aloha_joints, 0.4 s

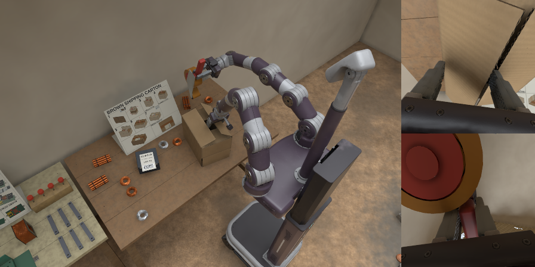R joints 2 55 13 41 -89 -83 52, 654 12 455, 15 99 -2, -94 13 -32, 26. L joints -21 24 15 108 -3 11 5, 485 32 230, 35 -12 -93, 31 95 -1, 75. Torso joints 775. Base. Camera -263 810 1494, 46 -41 -78, -67 -74 -1
[-0.360, 0.417, 0.254, 1.893, -0.049, 0.195, 0.089, 0.80, 0.034, 0.958, 0.224, 0.722, -1.555, -1.454, 0.905, 0.28, 0.775, 0.000, 0.000, 0.000]

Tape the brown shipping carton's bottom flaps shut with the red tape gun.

[-0.359, 0.332, 0.193, 1.885, -0.038, 0.352, 0.075, 0.80, 0.035, 0.957, 0.224, 0.721, -1.551, -1.456, 0.898, 0.16, 0.776, 0.000, 0.000, -0.001]
